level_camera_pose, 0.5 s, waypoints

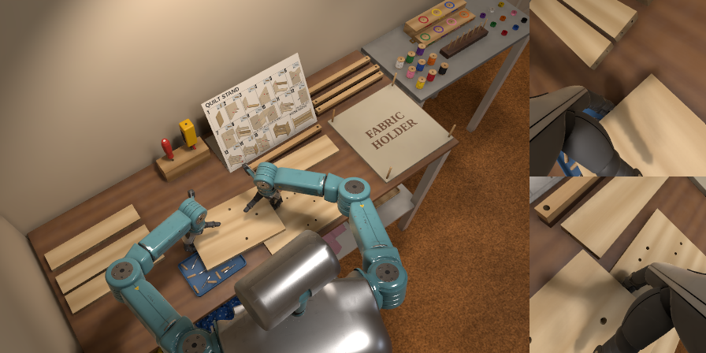R -48 1510 765, -48 83 -27, 73 56 40, 96, tips 15 -13 123, 21 111 122, 4 113 124. L -233 1513 664, 48 83 27, 73 -55 41, 96, tips 16 12 123, 21 -112 122, 4 -113 124. Base. Camera 2397, -2 86 51, 100 2 0
R488877441452583473573556540096t500500500i500500500m500500500 L442878416548583527573445541096t500500500i500500500m500500500 B500500500

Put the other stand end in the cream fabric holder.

R485878440450582472571557540094t500501500i499488504m499486502 L445878418549583528572444541094t500499501i500513505m500515503
